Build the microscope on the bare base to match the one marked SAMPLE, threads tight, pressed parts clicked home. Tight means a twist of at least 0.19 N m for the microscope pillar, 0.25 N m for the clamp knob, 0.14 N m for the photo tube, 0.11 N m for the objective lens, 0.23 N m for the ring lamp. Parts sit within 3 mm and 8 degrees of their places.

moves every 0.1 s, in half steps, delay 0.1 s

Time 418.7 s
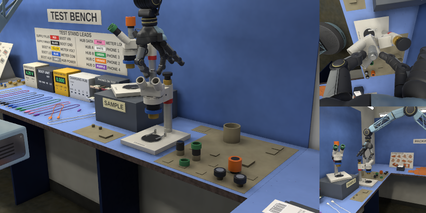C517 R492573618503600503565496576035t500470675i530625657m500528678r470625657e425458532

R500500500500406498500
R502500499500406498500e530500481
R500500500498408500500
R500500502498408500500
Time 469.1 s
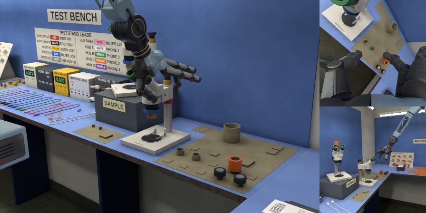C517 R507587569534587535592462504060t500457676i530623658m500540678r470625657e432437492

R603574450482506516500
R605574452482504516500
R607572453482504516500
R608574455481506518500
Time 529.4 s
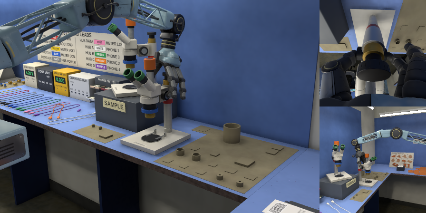C517 R499597630481595476576499434074t500448676i530594676m500545677r470596676e448509553

Rr500498500
hold
hold
hold
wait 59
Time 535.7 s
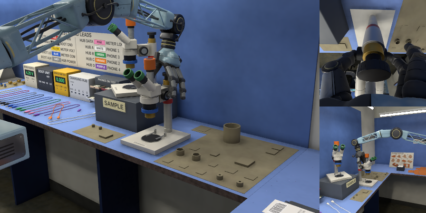C517 R499597630481595476575499434074t500447676i530594676m500545677r470594676e448509553

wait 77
R500498500500498500500
R500498500500496500500
R500498500500494500500t500530494
R500498498500494500500
R500498498500494500500
R502498499500494500500
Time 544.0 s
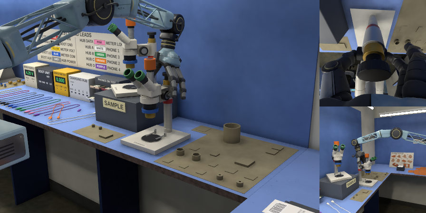C517 R499597630482595475577498436074t500447676i530594676m500545677r470594676e448509553

R502498499500492500500
hold
hold
R500498500500496500500
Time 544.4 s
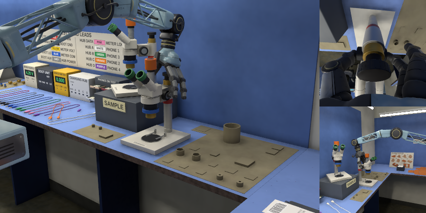C517 R499597630482595475579498438074t500447676i530594676m500544677r470594676e448509553

hold
hold
hold
hold
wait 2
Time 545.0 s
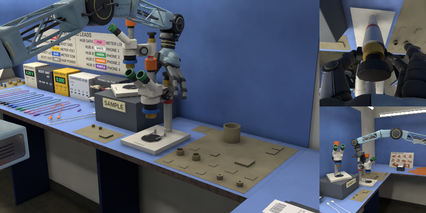C517 R499597630482595475579498439074t500447676i530594676m500545677r470594676e448509553

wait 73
Rt500518497m500472494
Rt500503500m500495500
Rt500499500m500500501
Rm500501500
Rt500499500
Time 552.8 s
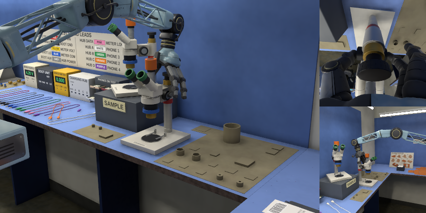C517 R499597630483595475580498439078t500446676i530594676m500547678r470594676e448509553

Rm500500499
R500496500t500495501i500504498m500503500r500504498
R501488502t500494501m500503500
R505474505t500496500
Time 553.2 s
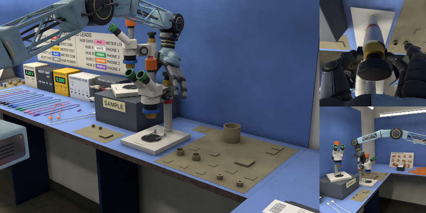C517 R499596630483595475580498440084t500442677i530597675m500550678r470596675e448509553

R508458510t500496500i500511494m500503500r500511495
R509448513t500495499i500518490m500506500r500514492
R509450513t500494499i500517490m500508500r500520488
R508460510i500513491r500517488
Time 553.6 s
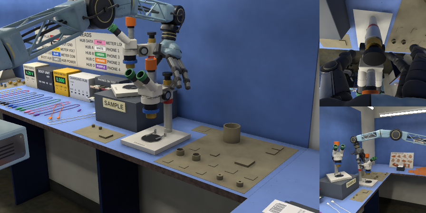C517 R501588633483595475580498440092t500439676i530610668m500553678r470607669e448512554

R505474505i500511492r500513491
R503486503t500501499i500509493r500507494
Rt500502500r500504497
Rt500503500
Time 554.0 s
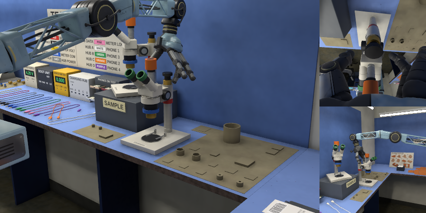C517 R502583634483595475580498440100t500435676i530624658m500558678r470623658e450518554

Rt500503500i500502498r500504497
Rt500503500r500502498
hold
hold
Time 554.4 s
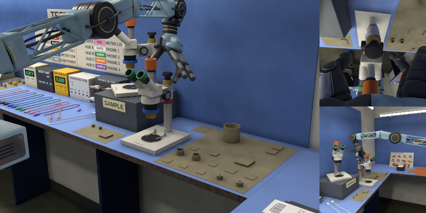C517 R502583634483595475580498440097t500438676i530622659m500558678r470624657e450519555

hold
R495486495502500499500
R491474487505500497500
R483458479507500496500
R481456477507500496500
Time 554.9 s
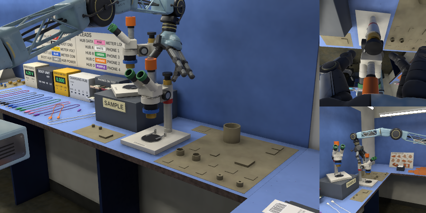C517 R500579632484596477580499440096t500439676i530622659m500558678r470624657e447504552

R481454479508500494500e460390471
R479450476508500494500e447400474
R472440470510500492500e433394473
R470432465512500493500e421392470
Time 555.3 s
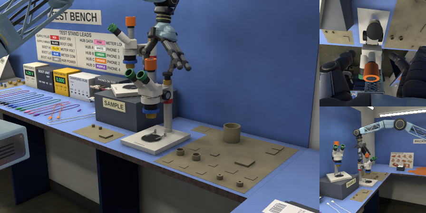C517 R496571627487598482580499439096t500439676i530622659m500558678r470624657e440488547

R470426464513500491500e414396466
R469420461513500489500e421400455
R467420459513500489500e432402442
R469424461513500491500
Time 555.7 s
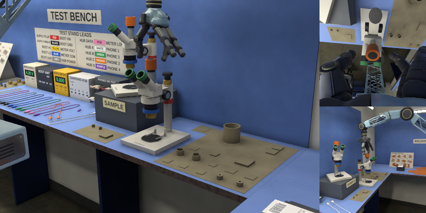C517 R490556620494599492579500439096t500439676i530622659m500558678r470624657e424466540

R473436466510500492500
R482458481505500495500
R488476489503500497500
R495488495
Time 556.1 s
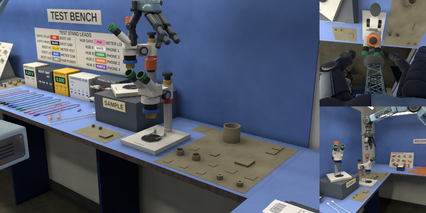C517 R486544614498600499579501439096t500439676i530622659m500558678r470624657e415451528

hold
hold
R500500500
hold
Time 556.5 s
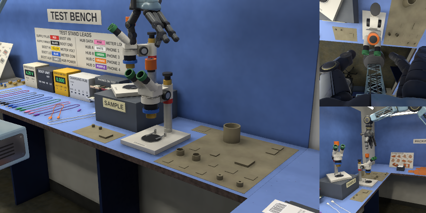C517 R485543614499600499579500439096t500439676i530622659m500558678r470624657e414450527

hold
hold
hold
hold
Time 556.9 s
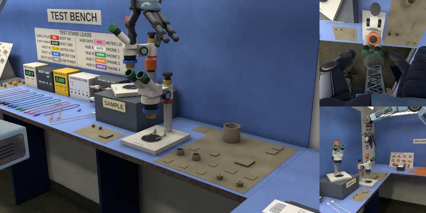C517 R485543614499600499579500439096t500439676i530622659m500558678r470624657e414450527

hold
hold
hold
hold
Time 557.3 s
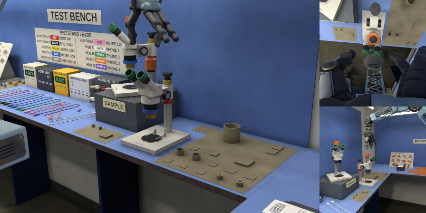C517 R485543614499600499579500439096t500439676i530622659m500558678r470624657e414450527

done
